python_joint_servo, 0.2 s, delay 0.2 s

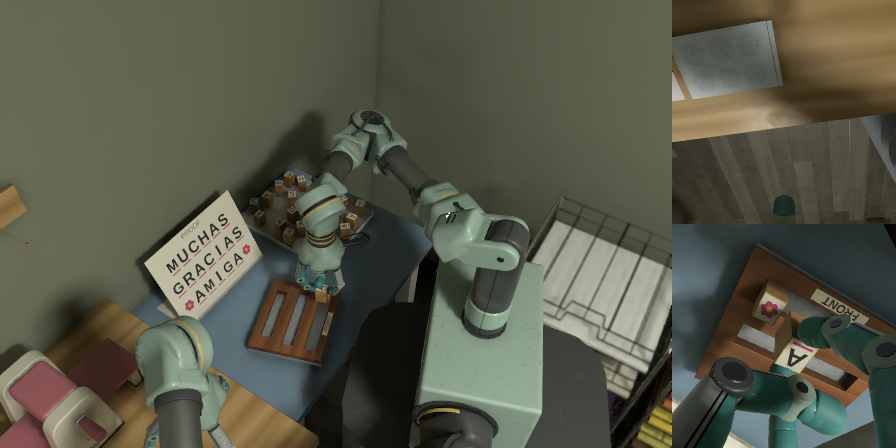R joints 93 50 -80 138 -120 120 139, 336 -204 101, 0 0 -100, 1 100 0, 28, tips 0 27 106, 18 8 147, -17 9 147. L joints 126 47 -100 111 -102 120 -67, 411 226 248, 0 0 -100, 0 -100 0, 142, tips 0 82 147, 71 -41 147, -71 -41 147. Torso joints 257. Base. Camera 119 580 1161, 16 -66 -73, -97 -23 0
right.servo_j([1.619, 0.875, -1.391, 2.409, -2.101, 2.087, 2.422])
right.gripper.move(0.028)
right.move_thumb(0.000, 0.027, 0.106)
right.move_index(0.018, 0.008, 0.147)
right.move_middle(-0.017, 0.009, 0.147)
left.servo_j([2.199, 0.812, -1.738, 1.938, -1.781, 2.090, -1.162])
left.gripper.move(0.142)
left.move_thumb(0.000, 0.082, 0.147)
left.move_index(0.071, -0.041, 0.147)
left.move_middle(-0.071, -0.041, 0.147)
torso.move(0.257)
base.move(0.000, 0.000, 0.000)

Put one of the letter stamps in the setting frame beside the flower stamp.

right.servo_j([1.588, 0.879, -1.407, 2.415, -2.132, 2.069, 2.438])
right.gripper.move(0.013)
right.move_thumb(0.000, 0.027, 0.105)
right.move_index(0.007, 0.008, 0.143)
right.move_middle(-0.007, 0.008, 0.143)
